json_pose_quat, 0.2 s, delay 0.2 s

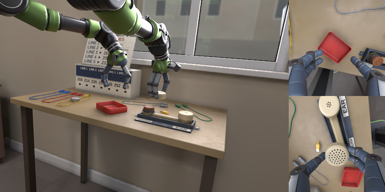R 519 -195 912, 0 0 -100, -99 11 0, 49, tips 0 -33 145, 12 32 147, -12 32 146. L 492 9 921, -1 1 -100, 25 -97 -1, 70, tips 0 44 145, 12 -43 146, -12 -43 146. Base. Camera -194 -509 1066, 86 46 -21, 49 -87 8
{"right": {"position": [0.519, -0.195, 0.912], "rotation": [0.001, -0.665, 0.747, 0.001], "gripper": 0.049, "thumb": [0.000, -0.033, 0.145], "index": [0.012, 0.032, 0.147], "middle": [-0.012, 0.032, 0.146]}, "left": {"position": [0.492, 0.009, 0.921], "rotation": [0.006, -0.992, -0.126, 0.003], "gripper": 0.070, "thumb": [0.000, 0.044, 0.145], "index": [0.012, -0.043, 0.146], "middle": [-0.012, -0.043, 0.146]}, "base": [0.000, 0.000, 0.000]}

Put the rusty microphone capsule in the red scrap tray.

{"right": {"position": [0.575, -0.285, 0.913], "rotation": [-0.001, -0.585, 0.811, 0.000], "gripper": 0.034, "thumb": [0.000, -0.007, 0.137], "index": [0.012, 0.011, 0.141], "middle": [-0.012, 0.011, 0.141]}, "left": {"position": [0.498, -0.119, 0.898], "rotation": [0.000, -0.986, -0.167, -0.002], "middle": [-0.012, -0.042, 0.147]}}
